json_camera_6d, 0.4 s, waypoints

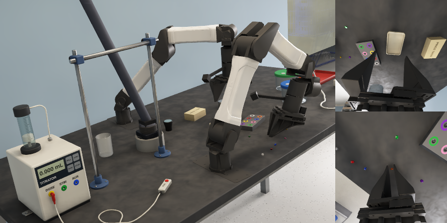R 351 74 1388, -21 94 28, -12 -31 94, 14. L 204 -39 1505, 11 93 36, -59 -23 77, 75. Camera 573, -11 -94 -32
{"right": {"position": [0.351, 0.074, 1.388], "rotation": [-0.971, -0.160, -0.178, -0.122, -0.309, 0.943], "gripper": 0.014}, "left": {"position": [0.204, -0.039, 1.505], "rotation": [-0.802, 0.298, -0.518, -0.587, -0.235, 0.775], "gripper": 0.075}}

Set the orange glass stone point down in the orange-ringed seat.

{"right": {"position": [0.353, 0.075, 1.388], "rotation": [-0.971, -0.160, -0.178, -0.122, -0.309, 0.943], "gripper": 0.014}, "left": {"position": [0.204, -0.039, 1.505], "rotation": [-0.802, 0.298, -0.518, -0.587, -0.235, 0.775], "gripper": 0.075}}
